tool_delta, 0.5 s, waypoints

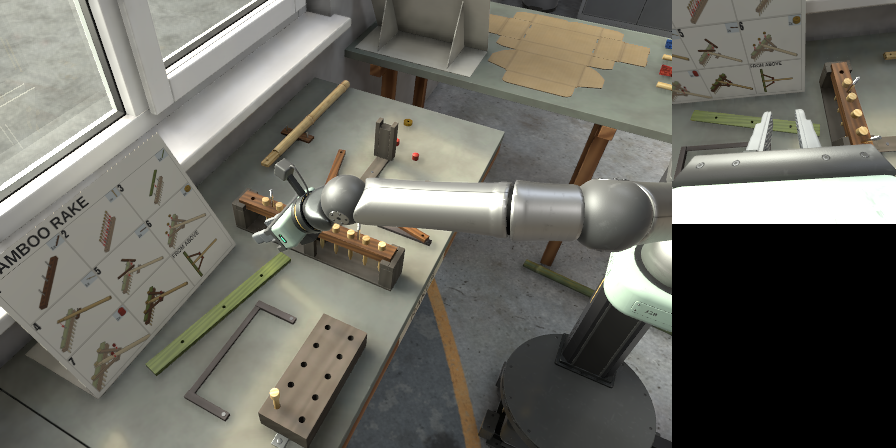R -130 704 663, -65 68 35, 48 1 88, 30. Camera 878, 0 72 69, 100 0 0

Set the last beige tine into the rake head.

R402344436499506500500
